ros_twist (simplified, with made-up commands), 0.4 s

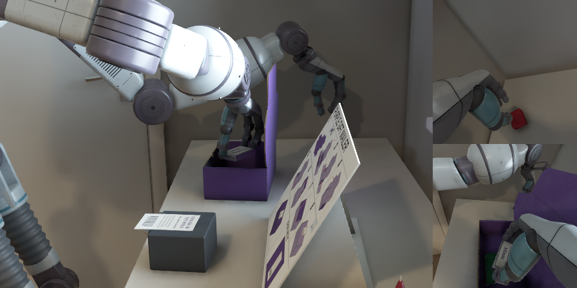R 575 61 109, -21 16 -97, 61 79 -1, 80, tips 22 7 153, 30 106 155, 6 107 155. L 851 388 128, 0 0 -100, -87 -48 0, 26, tips 21 -34 153, 30 -81 155, 6 -81 154. Base. Camera 600 -1442 543, -5 96 -27, 100 4 -4

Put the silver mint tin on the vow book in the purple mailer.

right_twist: {linear: {x: 0.001, y: -0.002, z: -0.128}, angular: {x: 0.00, y: -0.02, z: -0.02}}
right_gripper: {position: 0.065}
right_thumb: {thumb_x: 0.000, thumb_y: 0.000, thumb_z: 0.000}
right_index: {index_x: 0.000, index_y: 0.000, index_z: 0.000}
right_middle: {middle_x: 0.000, middle_y: 0.000, middle_z: 0.000}
left_twist: {linear: {x: 0.000, y: 0.000, z: 0.000}, angular: {x: 0.00, y: 0.00, z: 0.00}}
left_gripper: {position: 0.027}
left_thumb: {thumb_x: 0.000, thumb_y: 0.000, thumb_z: 0.000}
left_index: {index_x: 0.000, index_y: 0.000, index_z: 0.000}
left_middle: {middle_x: 0.000, middle_y: 0.000, middle_z: 0.000}
cmd_vel: {linear: {x: 0.000, y: 0.000}, angular: {z: 0.000}}
